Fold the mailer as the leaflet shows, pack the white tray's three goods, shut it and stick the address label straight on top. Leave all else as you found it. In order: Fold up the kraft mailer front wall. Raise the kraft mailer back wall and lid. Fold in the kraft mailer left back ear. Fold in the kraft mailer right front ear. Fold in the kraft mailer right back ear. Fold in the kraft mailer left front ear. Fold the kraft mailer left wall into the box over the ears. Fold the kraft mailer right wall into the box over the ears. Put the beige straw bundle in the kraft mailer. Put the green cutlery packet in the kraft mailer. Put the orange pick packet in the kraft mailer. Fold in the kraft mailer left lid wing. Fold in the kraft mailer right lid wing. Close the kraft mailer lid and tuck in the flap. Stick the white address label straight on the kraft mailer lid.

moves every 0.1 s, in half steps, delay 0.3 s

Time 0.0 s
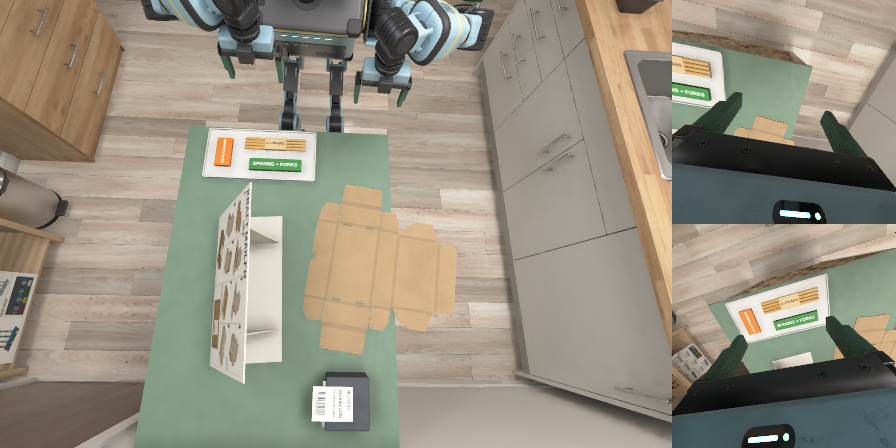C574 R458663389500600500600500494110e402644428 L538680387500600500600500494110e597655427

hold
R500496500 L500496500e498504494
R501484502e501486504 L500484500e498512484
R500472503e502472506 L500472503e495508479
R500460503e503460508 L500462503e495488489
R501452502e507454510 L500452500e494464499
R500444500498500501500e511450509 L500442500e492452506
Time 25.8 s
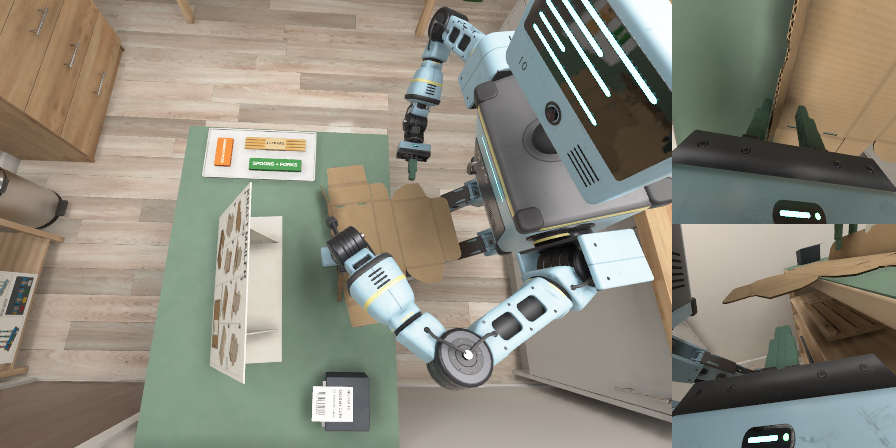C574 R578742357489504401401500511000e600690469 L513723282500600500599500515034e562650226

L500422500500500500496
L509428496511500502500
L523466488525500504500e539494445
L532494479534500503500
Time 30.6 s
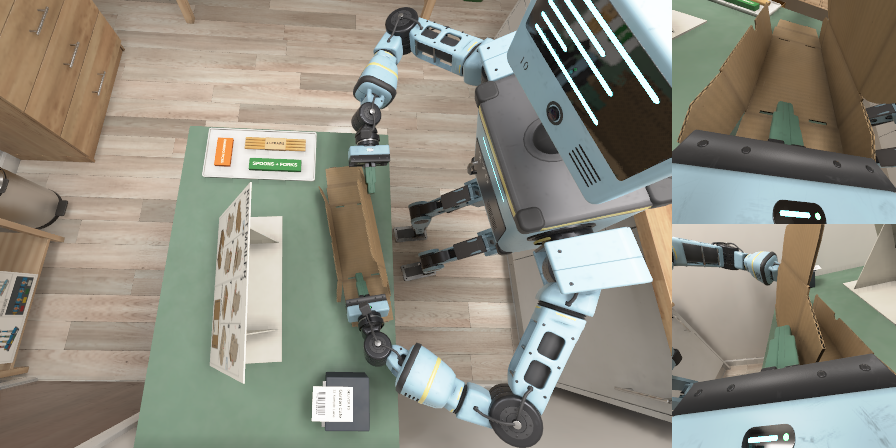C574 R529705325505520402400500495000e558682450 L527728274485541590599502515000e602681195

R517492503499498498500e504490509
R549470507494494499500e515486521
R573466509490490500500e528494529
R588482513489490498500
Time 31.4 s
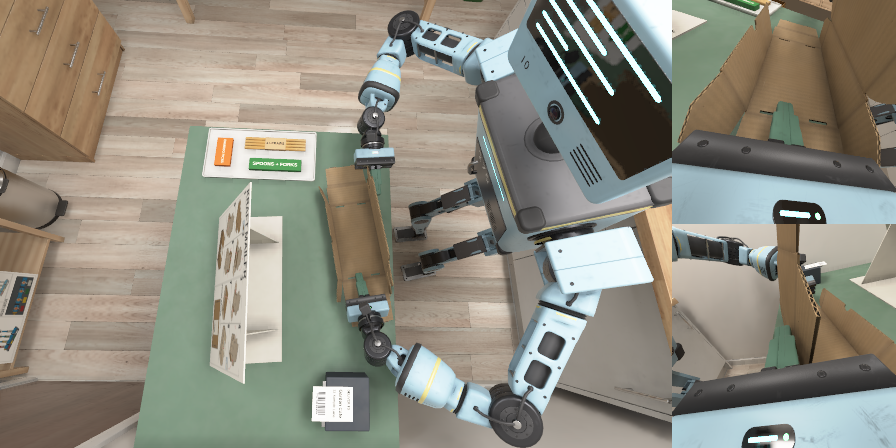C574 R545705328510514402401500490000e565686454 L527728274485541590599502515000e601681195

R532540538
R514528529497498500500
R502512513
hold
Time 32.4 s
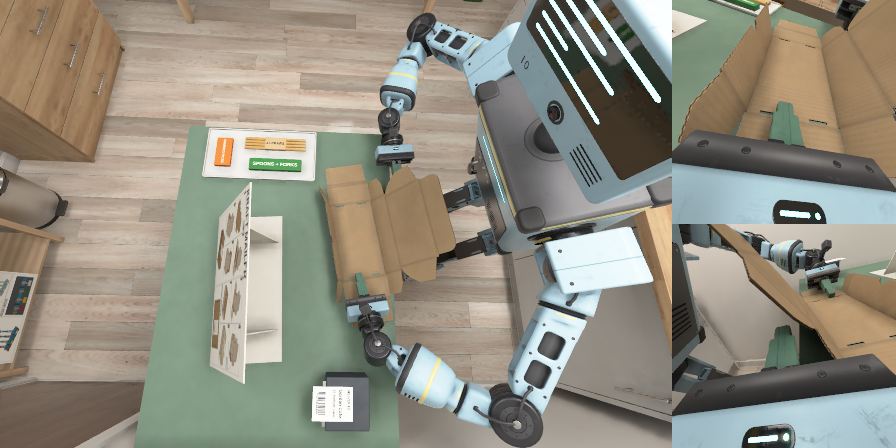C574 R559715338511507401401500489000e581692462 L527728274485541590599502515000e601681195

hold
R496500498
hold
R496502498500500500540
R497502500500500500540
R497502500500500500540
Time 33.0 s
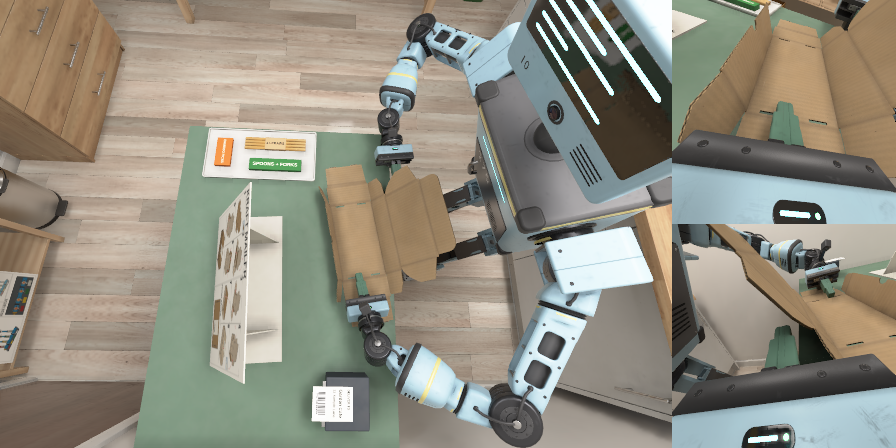C574 R559715338511507401401500489000e581692461 L527728274485541590599502515000e601681195

R497500500499500498540
R497502500499500498540
R494502499
hold
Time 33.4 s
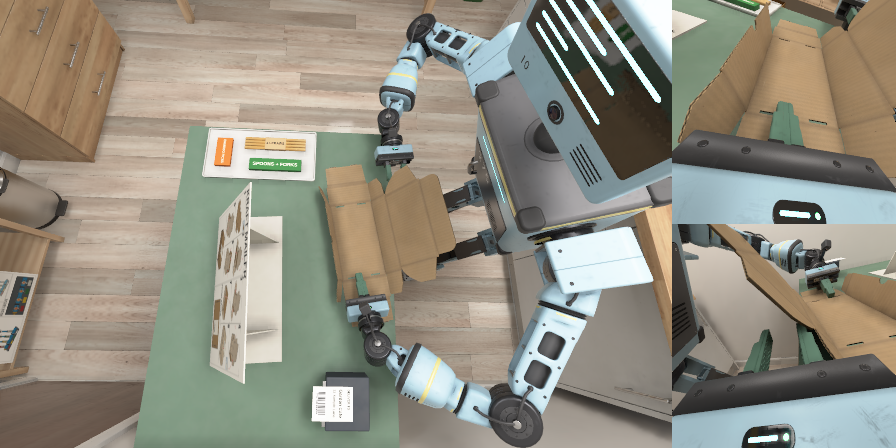C574 R559715338511507401401500489057e581693461 L527728274485541590599502515000e601681195

hold
R498504501504500499500
R501518514516498501500
R501534529525496504500
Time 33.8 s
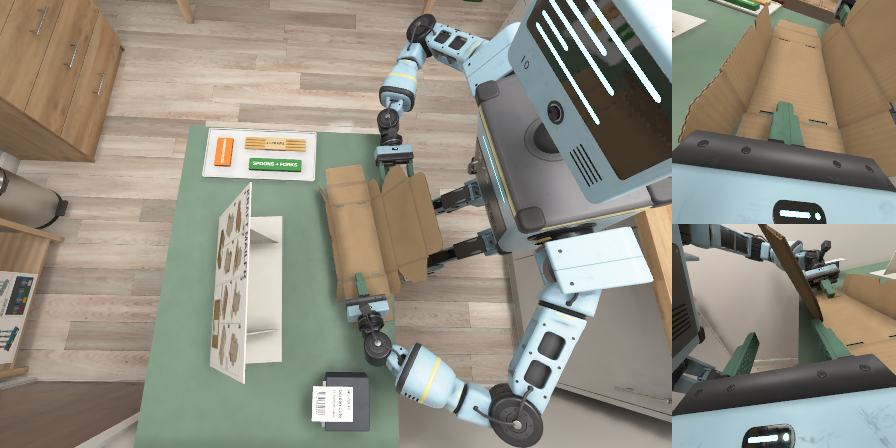C574 R559715338511507401401500489075e581693461 L527728274485541590599502515000e601681195

R501540536530494503500
R498538531528494502500
R470524509518498502500
R439508484e459504478
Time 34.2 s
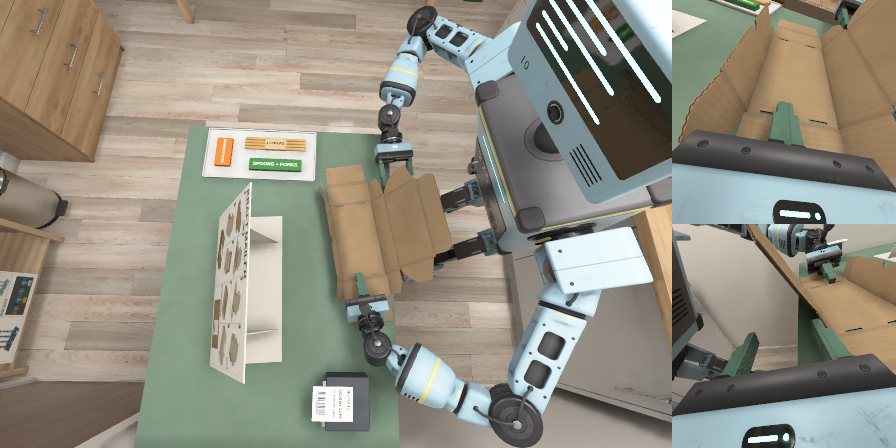C574 R560722344514526404401500485075e580685464 L527728274485541590599502515000e601681195

R434502466
R438502456
R449502443
R460502438
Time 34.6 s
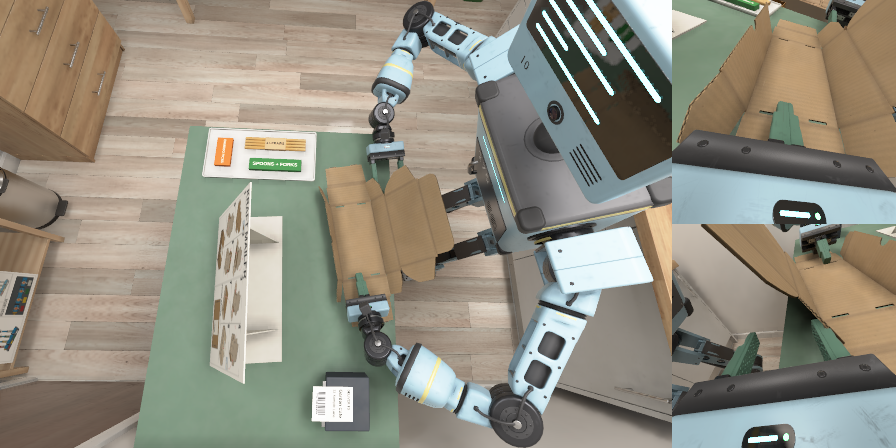C574 R550724342514531406401500485075e573685461 L527728274485541590599502515000e602681195

R471502432
R483502431
R490502455
hold
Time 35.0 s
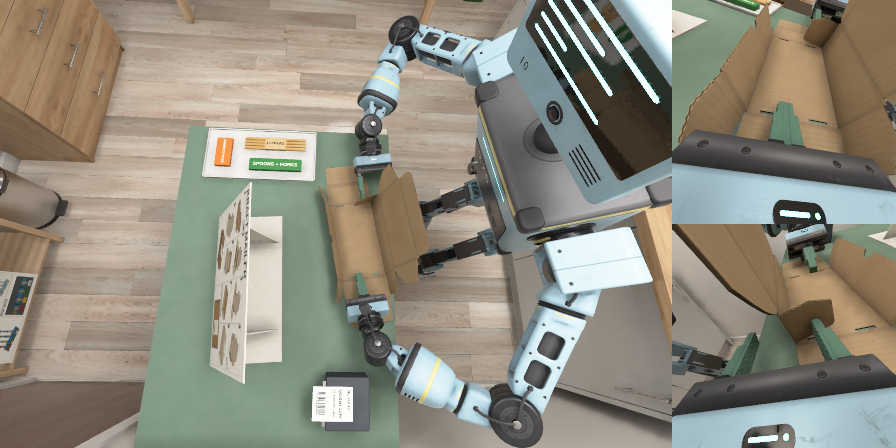C574 R542724327514531406401500485075e562689450 L527728274485541590599502516000e602681195

hold
R496500501500500500490
R496500501500500500490
R496502501500500500490
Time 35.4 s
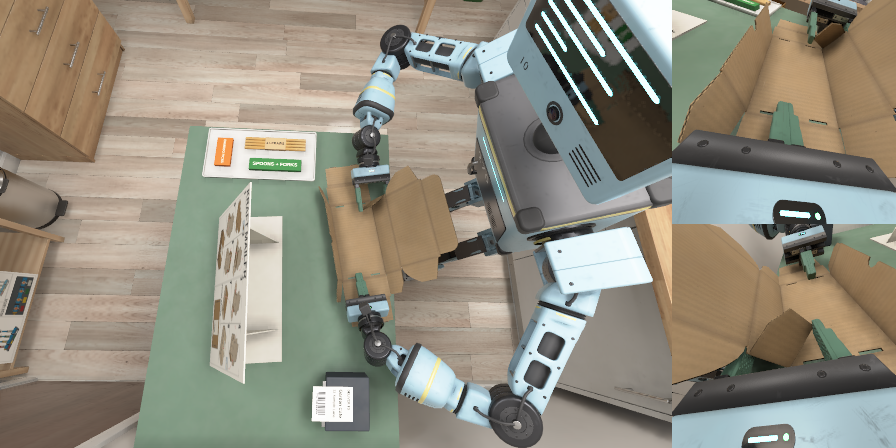C574 R541724323514531406401500485075e558690446 L527728274485541590599502515000e602681195

hold
R497502500502500499460
R499502498502500499490
R497502500500500500460
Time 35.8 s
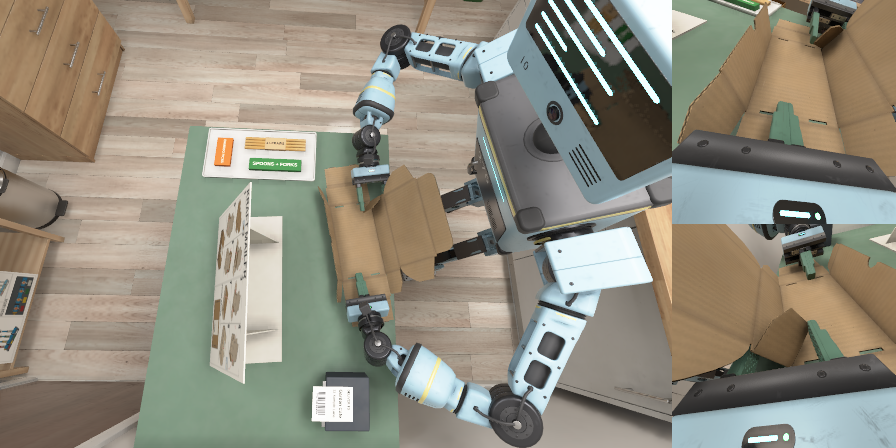C574 R541724323514531406401500485064e558690446 L527728274485541590599502516000e602681195

R497502500499498498460
R497502500499498498460
R496502498500500500490
R496502498500500500475
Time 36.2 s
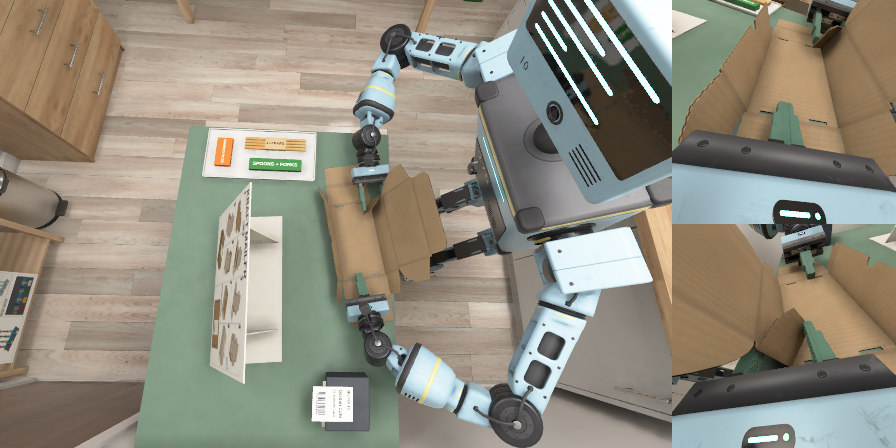C574 R541724323515531406401500485039e558690446 L527728274485541590599502516000e602681195

hold
hold
R497502500 L497502500500500500500
hold
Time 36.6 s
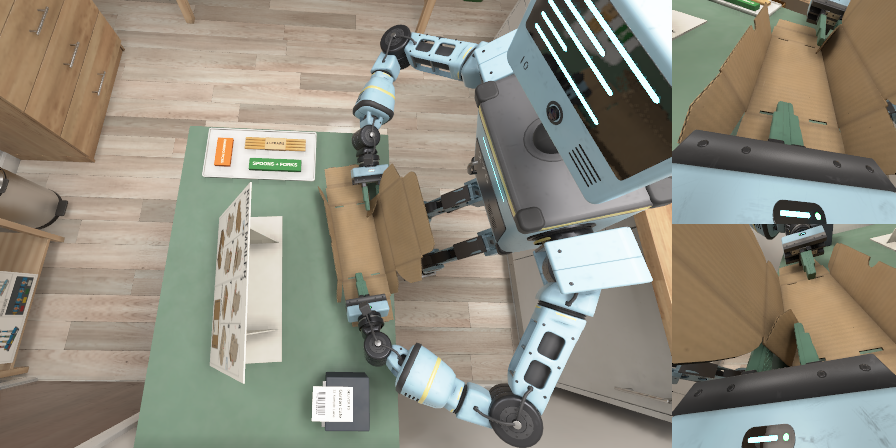C574 R541724323515531406401500484016e558690446 L527728274485541590599502516000e602681195

hold
hold
hold
L502486496488500497500
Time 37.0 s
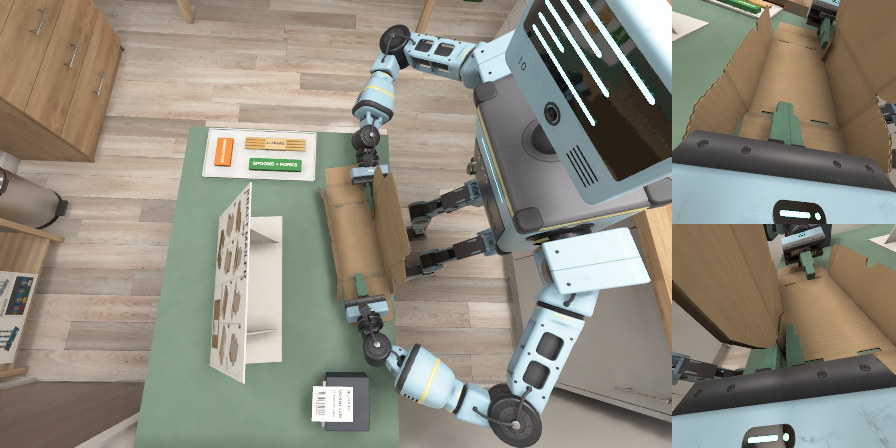C574 R541724323514531406401500485007e558690446 L527728274485539591599502516000e602681195

L505466489478500494540
L502444482470500492540
L496438478464500491540
L480444472464500491531
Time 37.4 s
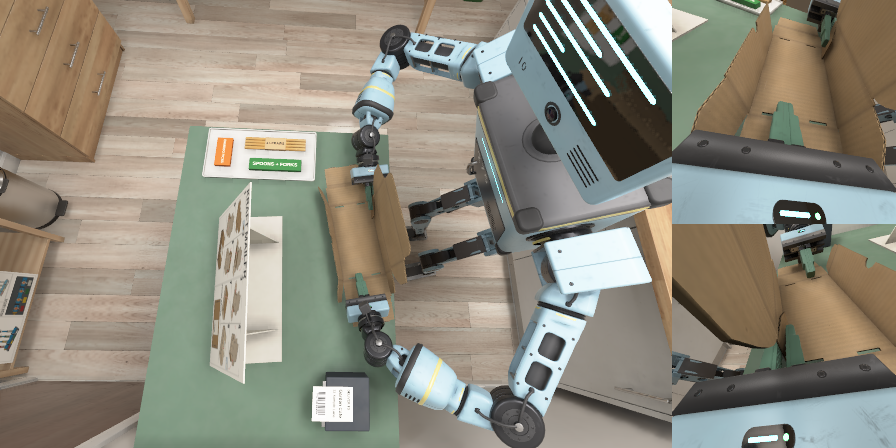C574 R541724323515530406401500485007e558690446 L527724273485547587599501516000e602677193

L466460470465500488500
L452482468467504482500e437462528
L439498467472506475500e415472546
L429512467477504472500e406484561
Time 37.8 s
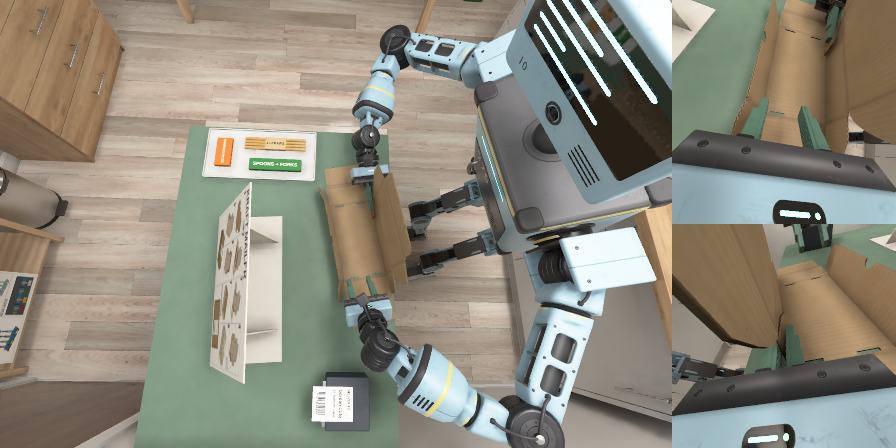C574 R541724323515530406401500485007e558690446 L523713267489569571599498516044e598665193

L428520468477504472500
L436528472477504475500
L446530477480504480500
L453536479484504482500
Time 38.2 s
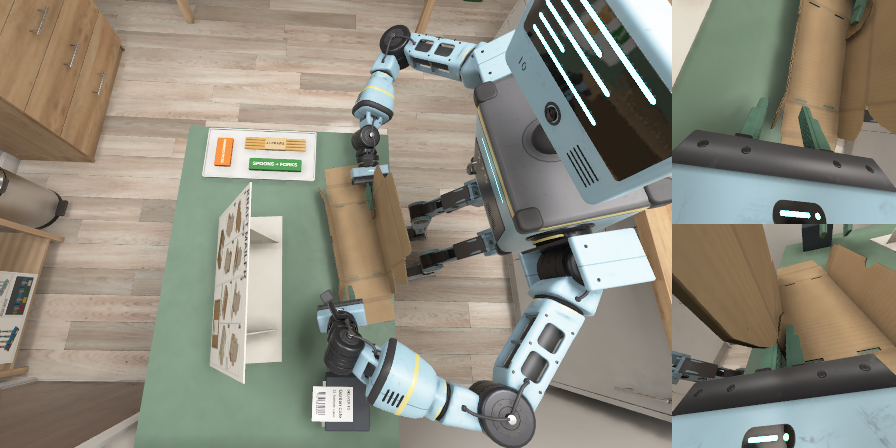C574 R541724323515530406401500484007e558690446 L509714259507582557597481515044e578660206

L461554484488502487500
L469570491493502493500
L486570495
L504556499
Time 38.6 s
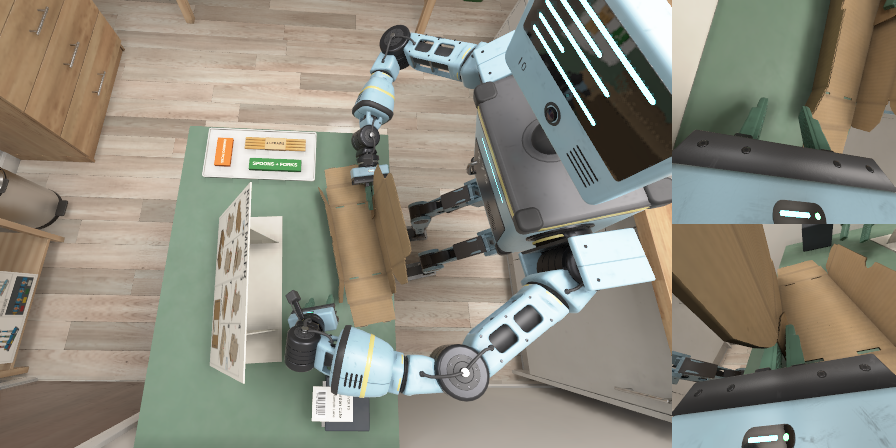C574 R541724323515531406401500484007e558690446 L498724254521586546594468516044e563663224

L527542503498500504500
L545534507498500501500
L565524515498500497500
L585514525498502494500
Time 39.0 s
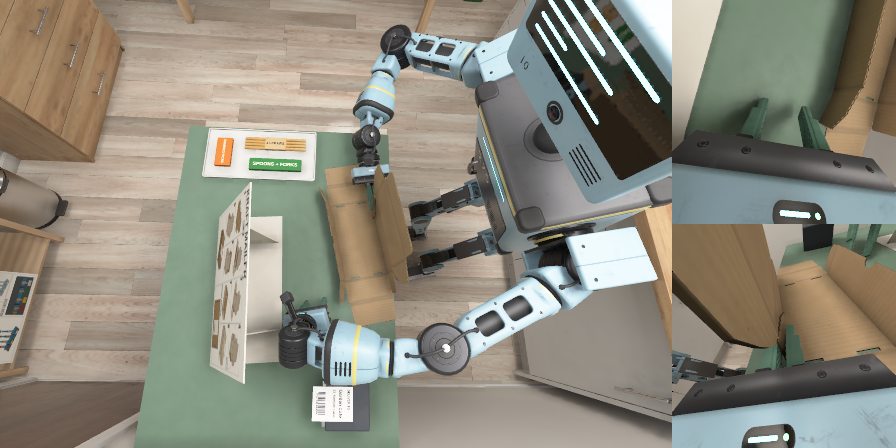C574 R542724323515530406401500484007e558690446 L497728254517587545595473516045e563667225

L587506539500502497500e547486446
L570500546499502506500
L552502556499502513500
L531508564498502521500
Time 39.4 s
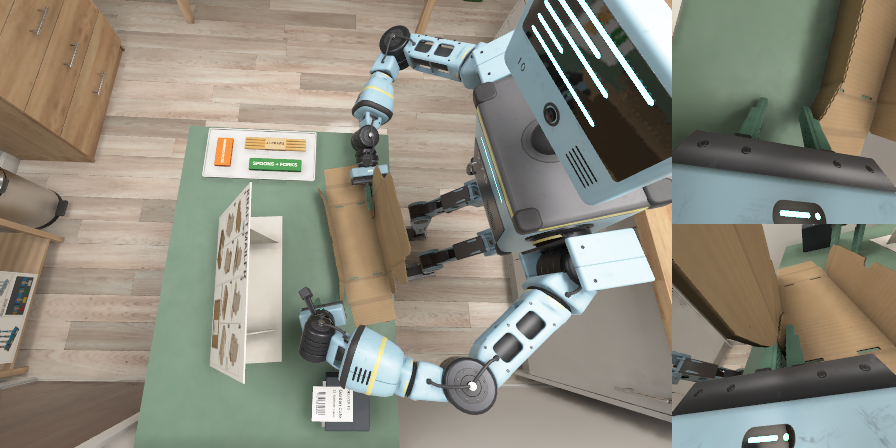C574 R541724323515530406401500484007e558690446 L509727257512589544596478517043e574663210

L510498559498500528500
L499498560498500524500
L491498556498500518500
L493500535
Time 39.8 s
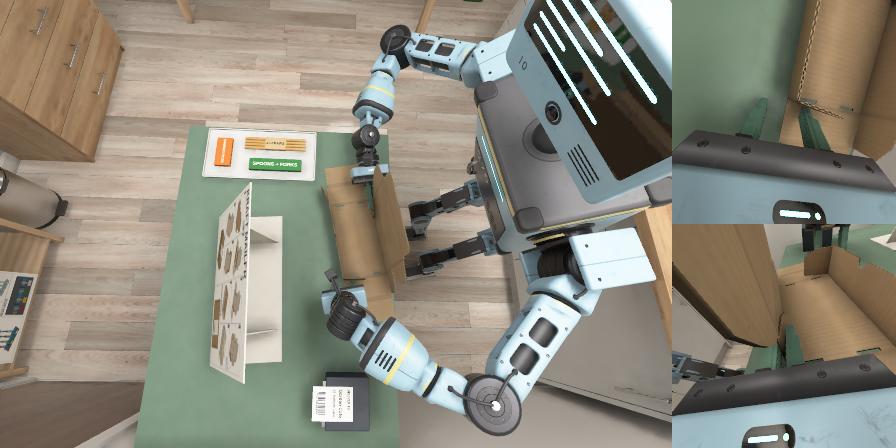C574 R541724323514530406401500485007e558690446 L516727271497591541599496516044e579661205

L498500511
hold
L500500500500500500460
L500502500500500500460
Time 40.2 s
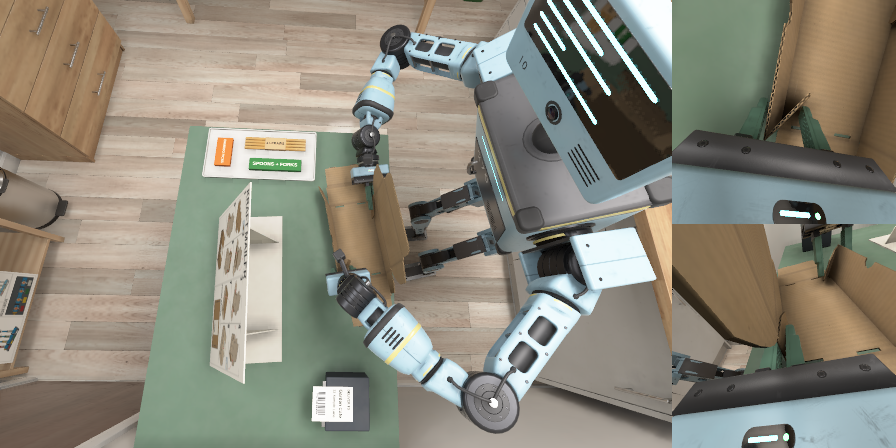C574 R541724323514530406401500485007e558690446 L515727277491591540599502516044e577660207

L499502498500500500460
L499502498500498500490
L500500500500498500493
hold
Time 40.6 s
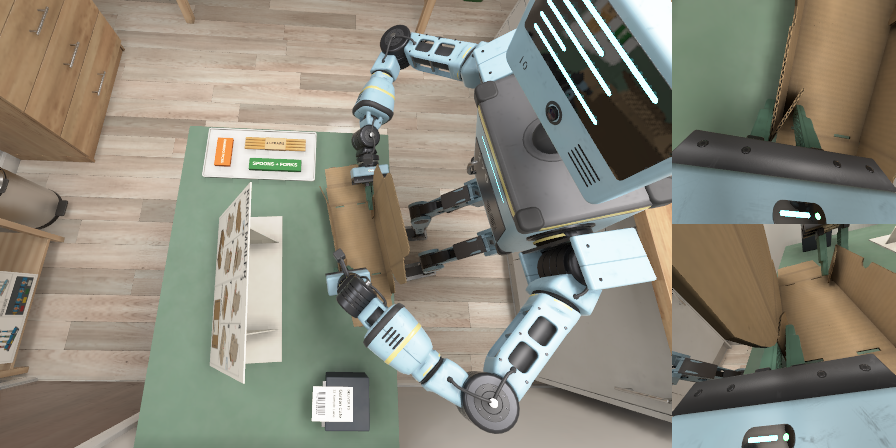C574 R540724323514530406401500485007e558690446 L515727277492591540599502516008e577660207

L499500498500500500494
hold
hold
hold
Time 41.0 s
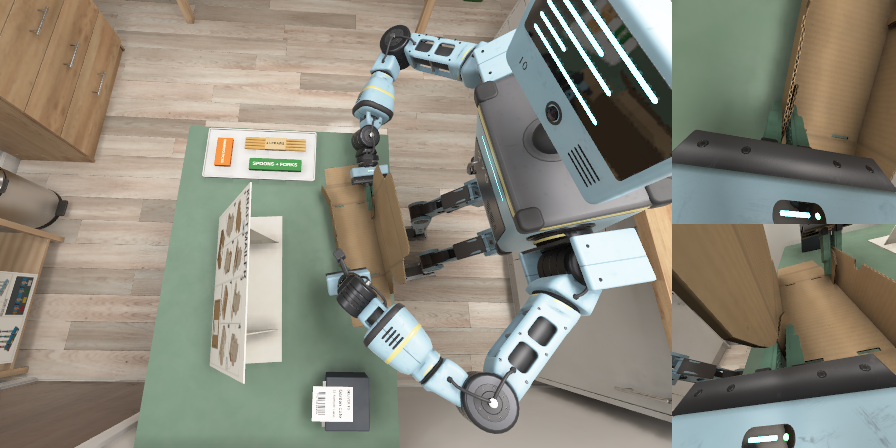C574 R540724323514530406401499485007e558690446 L515727277492591540599501516007e577660207

L499500498500498503527
hold
hold
L498500501500500500500
L499502496
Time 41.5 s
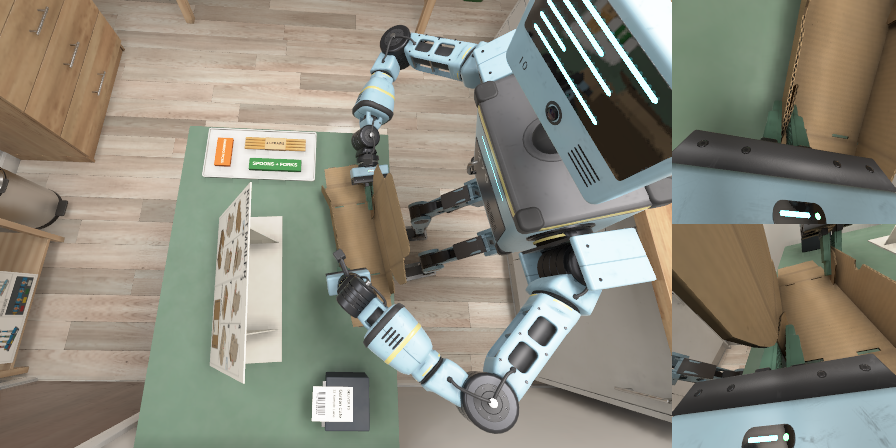C574 R541724323514530406401499485007e558690446 L515727277491591540599502516030e577660207

L504502475
L511500450500500500511
L527498434e546494462
L543496430503500500500e563494454
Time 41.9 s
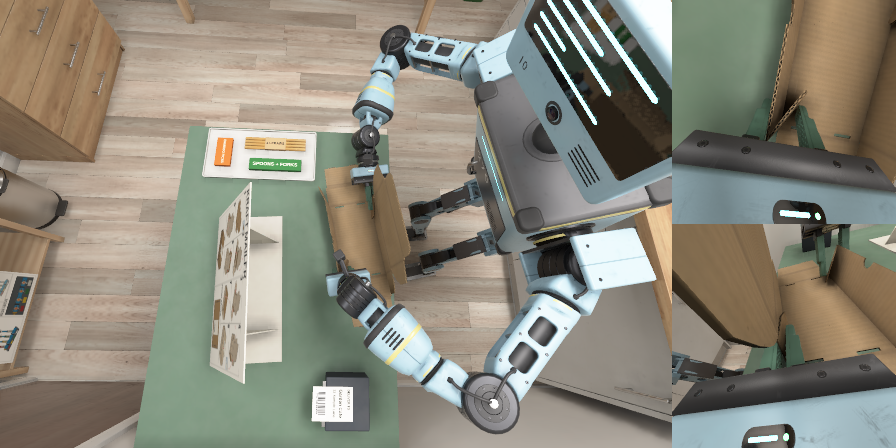C574 R541724323515530406401500485007e558690446 L515727273491591540599502516034e579660206

L560492440510500500500e575500451
L570488450514500499500
L584490462516500498500
L588486469517500500511
